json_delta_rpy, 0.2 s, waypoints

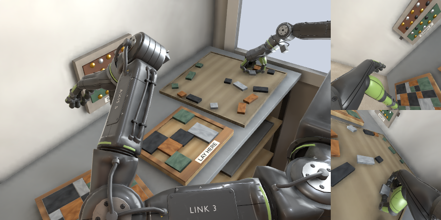R 426 -513 10, 3 3 -100, 88 48 4, 14, tips 17 26 106, 18 65 107, 6 44 70, -10 40 62, -21 39 56. L 513 258 275, 14 30 -94, -99 0 -15, 96, tips 15 12 123, 21 -106 124, 4 -106 125, -13 -107 122, -28 -104 102. Base. Camera 45 570 701, 50 -60 -63, -80 -60 -5

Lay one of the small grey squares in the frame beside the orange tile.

{"right": {"position": {"x": -0.6, "y": 5.6, "z": 18.5}, "rotation": {"roll": 0.1, "pitch": 0.1, "yaw": 1.0}, "grip": 0.00, "thumb": {"thumb_x": 0.5, "thumb_y": 6.9, "thumb_z": -2.6}, "index": {"index_x": 0.6, "index_y": -7.7, "index_z": -3.1}, "middle": {"middle_x": 0.0, "middle_y": 0.0, "middle_z": -3.0}, "ring": {"ring_x": 0.0, "ring_y": 0.0, "ring_z": -3.0}, "little": {"little_x": 0.5, "little_y": 0.8, "little_z": -1.4}}, "left": {"position": {"x": 0.0, "y": 0.2, "z": 0.0}, "rotation": {"roll": -0.1, "pitch": 0.0, "yaw": 0.0}}, "base": {"forward": 0.1, "left": 0.1, "turn_left": 0.0}}
